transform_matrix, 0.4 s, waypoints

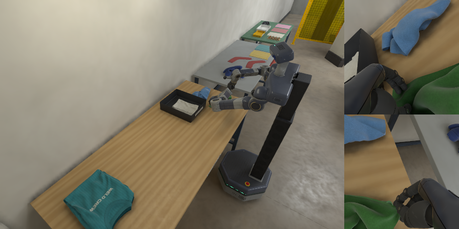R 416 -274 895, -20 27 -94, 55 -77 -34, 0, tips 21 56 118, 26 61 127, 5 39 117, -10 43 56, -22 42 51. L 494 -83 819, 2 0 -100, -100 7 -2, 26, tips 15 -27 124, 24 -68 125, 6 -69 125, -10 -41 63, -21 -40 57. Base. Camera -40 1423 1987, 44 -63 -64, -82 -57 0
right matrix: 0.813 0.547 -0.199 0.416 0.582 -0.766 0.272 -0.274 -0.003 -0.337 -0.941 0.895; gripper: 0.000; thumb: 0.021 0.056 0.118; index: 0.026 0.061 0.127; middle: 0.005 0.039 0.117; ring: -0.010 0.043 0.056; little: -0.022 0.042 0.051
left matrix: -0.065 -0.998 0.016 0.494 -0.998 0.065 -0.002 -0.083 0.001 -0.016 -1.000 0.819; gripper: 0.026; thumb: 0.015 -0.027 0.124; index: 0.024 -0.068 0.125; middle: 0.006 -0.069 0.125; ring: -0.010 -0.041 0.063; little: -0.021 -0.040 0.057
base: 0.000 0.000 0.000

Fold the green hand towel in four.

right matrix: 0.813 0.546 -0.200 0.417 0.582 -0.766 0.273 -0.274 -0.004 -0.338 -0.941 0.894; thumb: 0.020 0.076 0.105; index: 0.019 0.035 0.116; middle: 0.005 0.038 0.116; ring: -0.011 0.043 0.056; little: -0.021 0.042 0.051
left matrix: -0.063 -0.998 0.020 0.491 -0.998 0.063 0.001 -0.082 -0.002 -0.020 -1.000 0.813; gripper: 0.003; thumb: 0.017 -0.043 0.119; index: 0.023 -0.060 0.123; middle: 0.006 -0.059 0.122; ring: -0.010 -0.040 0.062; little: -0.020 -0.039 0.056
